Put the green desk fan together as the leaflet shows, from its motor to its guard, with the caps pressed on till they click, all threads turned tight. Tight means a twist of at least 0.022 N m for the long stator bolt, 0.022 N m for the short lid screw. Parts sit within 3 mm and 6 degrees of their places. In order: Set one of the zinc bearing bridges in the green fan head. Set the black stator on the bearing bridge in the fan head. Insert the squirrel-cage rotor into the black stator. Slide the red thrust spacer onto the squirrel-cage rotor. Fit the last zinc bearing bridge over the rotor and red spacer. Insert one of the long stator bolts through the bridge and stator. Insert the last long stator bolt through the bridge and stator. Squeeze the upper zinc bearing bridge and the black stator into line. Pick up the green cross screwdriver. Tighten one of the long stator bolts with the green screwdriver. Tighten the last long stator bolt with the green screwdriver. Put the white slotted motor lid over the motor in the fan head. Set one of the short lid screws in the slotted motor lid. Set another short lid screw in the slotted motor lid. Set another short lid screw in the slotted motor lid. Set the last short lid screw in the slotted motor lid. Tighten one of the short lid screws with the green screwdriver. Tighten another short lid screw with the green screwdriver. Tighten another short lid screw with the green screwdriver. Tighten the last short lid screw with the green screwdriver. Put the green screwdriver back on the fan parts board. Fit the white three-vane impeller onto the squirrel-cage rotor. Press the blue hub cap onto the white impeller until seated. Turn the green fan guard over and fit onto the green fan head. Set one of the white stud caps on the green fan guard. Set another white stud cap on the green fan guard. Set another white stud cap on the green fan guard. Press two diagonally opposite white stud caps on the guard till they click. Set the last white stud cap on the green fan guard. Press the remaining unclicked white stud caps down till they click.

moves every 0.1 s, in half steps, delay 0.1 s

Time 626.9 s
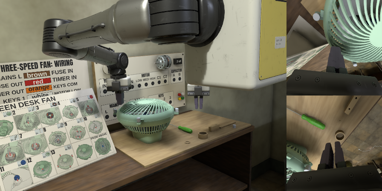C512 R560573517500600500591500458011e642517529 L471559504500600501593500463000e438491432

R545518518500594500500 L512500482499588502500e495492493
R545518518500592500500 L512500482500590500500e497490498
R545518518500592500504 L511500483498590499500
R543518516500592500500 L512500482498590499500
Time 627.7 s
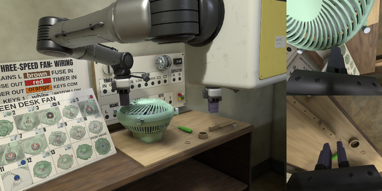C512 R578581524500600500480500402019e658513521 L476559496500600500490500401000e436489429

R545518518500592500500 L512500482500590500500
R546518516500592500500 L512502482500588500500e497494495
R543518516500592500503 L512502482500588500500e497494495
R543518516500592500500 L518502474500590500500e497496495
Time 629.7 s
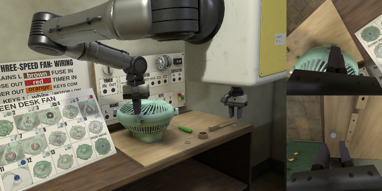C512 R607593535500600500424500565026e670501514 L489563477500600500402500519000e433488425

R498550499
R498542499
R500526500
hold
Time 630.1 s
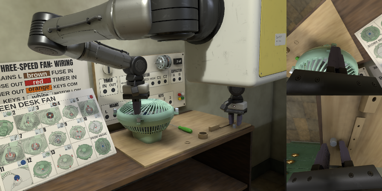C512 R607602535500600500424500565026e668507514 L489563477500600500402500519000e433488425

hold
R502498501500500500494
hold
hold
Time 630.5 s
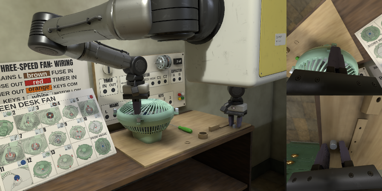C512 R607603535500600500424500565026e668507514 L489563477500600500402500519000e433488425

hold
hold
R500500500500500500494
hold
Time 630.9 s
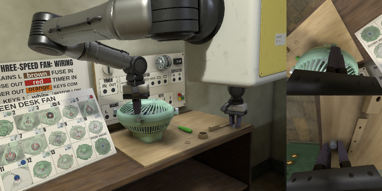C512 R607603535500600500424500565016e668507514 L489563477500600500402500519000e433488425

R500500500500500500495
hold
R500500500500500500495
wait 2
R476482504500496500500
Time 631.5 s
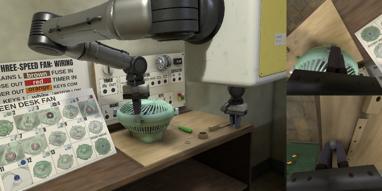C512 R607603535500600500424500565014e668507514 L489563477500600500402500519000e433488425

R450464509500492500500
R419458515500490500500
R401462516500486500500
R391462518500484500500
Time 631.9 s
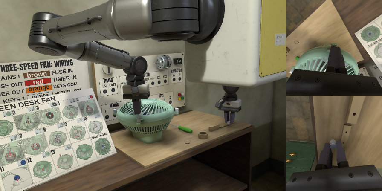C512 R595596537500600500421500561014e662513517 L489563477500600500402500519000e433488425

R393462520500484500500
R393462522500484500500
R393462520500484500500
R391462518500484500500e413530533
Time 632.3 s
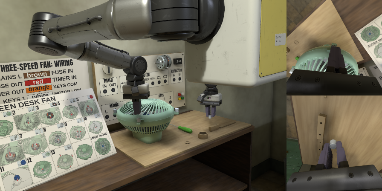C512 R572588541500600500414500551014e647523523 L489563477500600500402500519000e433488425

R393462520500486500500
R393460520500486500500
R394462518502484501500
R394462518502484501500
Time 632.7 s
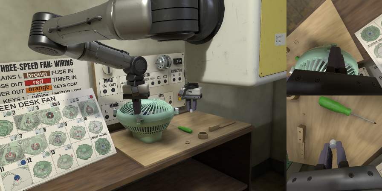C512 R550580545500600500409500541014e627527529 L489563477500600500402500519000e433488425

R393464520500484500500
R393462520500484500500
R393462520502484501500
R393462520502484501500
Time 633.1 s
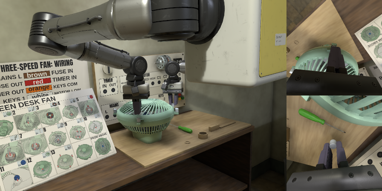C512 R527572549500600500405500530014e604527532 L489563477500600500402500519000e433488425

R397464518500486500500
R415468514500488500500e412472502
R437476512500490500500
R465486508
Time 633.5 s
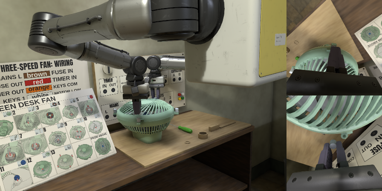C512 R507565552500600500402500521014e585522532 L489563477500600500402500519000e433488425

R483494502
R494500501
hold
hold
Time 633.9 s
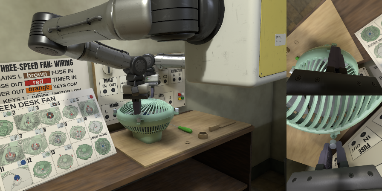C512 R504564553500600500402500519014e583521532 L489563477500600500402500519000e433488425

hold
R499512502500494500500
R499522502500488500500
R500520500
R500510500
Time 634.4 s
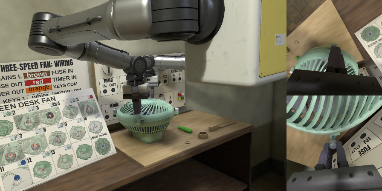C512 R504567553500600500401500514014e582522531 L489563477500600500402500519000e433488425

hold
hold
hold
R501500498500502500500
R501500498500504500500
